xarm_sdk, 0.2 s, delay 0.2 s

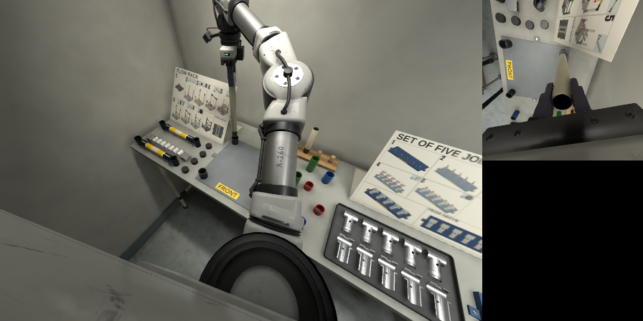R 841 243 338, 0 -1 -100, 99 13 -1, 27. Base. Camera 244 23 621, 61 19 -77, 29 -96 0
arm.set_servo_cartesian([840.9, 242.7, 338.1, -179.7, 0.5, 97.7])
arm.set_gripper_position(211)
base.move(0.0, 0.0, 0.0)

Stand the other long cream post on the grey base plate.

arm.set_servo_cartesian([842.4, 241.0, 334.1, -179.8, 0.3, 97.7])
arm.set_gripper_position(119)
